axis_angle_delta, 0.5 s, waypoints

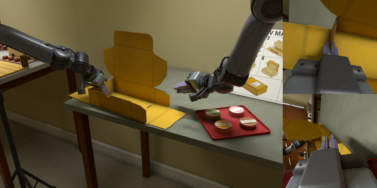R 425 -150 84, 28 89 -37, 30 -45 -84, 8. L 396 194 23, 55 -10 -83, -17 -99 1, 6. Base. Camera -557 -537 532, 79 45 -41, 48 -88 -5

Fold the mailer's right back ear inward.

right position: -0.2 -0.6 -2.2; rotation: -0.23 0.92 -0.32 17.0; gripper: 0.0
left position: -0.2 0.0 -0.5; rotation: 0.32 0.94 -0.10 0.5; gripper: 0.0
base: 0.0 0.0 0.0
